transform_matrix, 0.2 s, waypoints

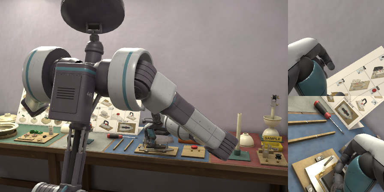R 629 -51 36, 0 0 -100, 78 63 -1, 0, tips 22 46 133, 27 70 136, 9 55 81. L 844 301 343, 36 4 -93, -93 -10 -36, 39, tips 22 -17 145, 22 -99 147, 9 -54 92. Base. Camera -988 -625 677, 92 35 -20, 35 -93 0
right matrix: -0.627 0.779 -0.005 0.629 0.779 0.627 -0.003 -0.051 0.001 -0.005 -1.000 0.036; gripper: 0.000; thumb: 0.022 0.046 0.133; index: 0.027 0.070 0.136; middle: 0.009 0.055 0.081
left matrix: 0.110 -0.926 0.360 0.844 -0.994 -0.100 0.045 0.301 -0.005 -0.363 -0.932 0.343; gripper: 0.039; thumb: 0.022 -0.017 0.145; index: 0.022 -0.099 0.147; middle: 0.009 -0.054 0.092
base: 0.000 0.000 0.000

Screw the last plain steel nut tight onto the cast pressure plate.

right matrix: -0.542 0.840 -0.012 0.628 0.840 0.542 -0.007 -0.052 0.001 -0.014 -1.000 0.030; thumb: 0.029 0.072 0.116; index: 0.032 0.046 0.120; middle: 0.009 0.055 0.082
left matrix: 0.110 -0.927 0.360 0.845 -0.994 -0.100 0.045 0.301 -0.006 -0.362 -0.932 0.343; thumb: 0.022 -0.018 0.146; index: 0.022 -0.098 0.147
